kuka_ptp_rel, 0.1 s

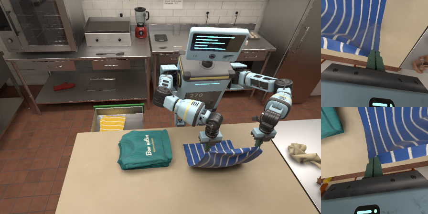R joints 123 20 -104 76 105 -85 55, 553 -106 1114, 7 -1 -100, 1 100 -1, 2. L joints 124 31 -105 80 -75 86 -133, 555 191 1116, 6 0 -100, 1 100 0, 2. Torso joints 490. Base. Camera 1169 -465 2004, -74 11 -67, 12 99 3

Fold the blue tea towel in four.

R: PTP_REL {A1 -0.45, A2 0.31, A3 -0.12, A4 0.73, A5 -0.44, A6 0.49, A7 0.42}
R: GRIP(0.0)
L: PTP_REL {A1 -0.40, A2 0.30, A3 -0.14, A4 0.87, A5 -0.39, A6 -0.55, A7 0.55}
L: GRIP(0.0)
